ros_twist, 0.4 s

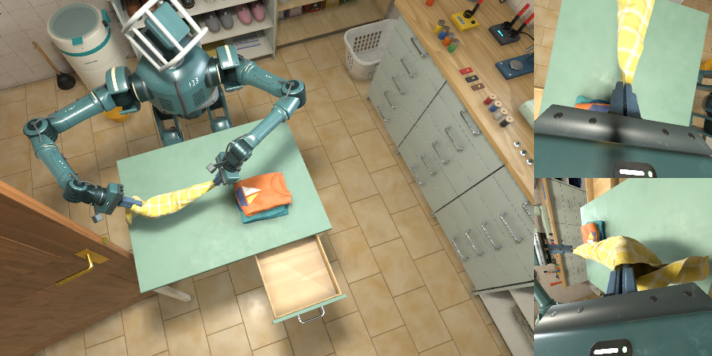R 500 -236 1008, 18 72 -68, 29 -69 -66, 3. L 486 60 1010, 3 -50 -86, -100 -6 0, 2. Base. Camera 1015 108 2184, -39 10 -92, 26 97 0

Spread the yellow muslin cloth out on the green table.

right_twist: {linear: {x: -0.056, y: 0.000, z: -0.120}, angular: {x: -0.40, y: -0.30, z: 0.36}}
right_gripper: {position: 0.000}
left_twist: {linear: {x: -0.062, y: -0.005, z: -0.122}, angular: {x: 0.00, y: 0.00, z: -0.04}}
left_gripper: {position: 0.005}
cmd_vel: {linear: {x: 0.000, y: 0.000}, angular: {z: 0.000}}
